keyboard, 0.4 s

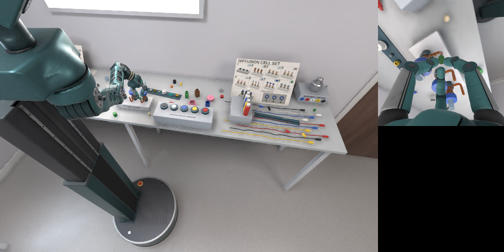R -374 847 947, 0 100 0, -94 0 -34, 13, tips 0 -14 153, 13 8 153, -13 7 153. Base. Camera 986, -3 79 62, 100 3 0

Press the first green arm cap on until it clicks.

> f3 x13 thumb 0 3 -2 index -5 -3 -2 middle 5 -2 -2
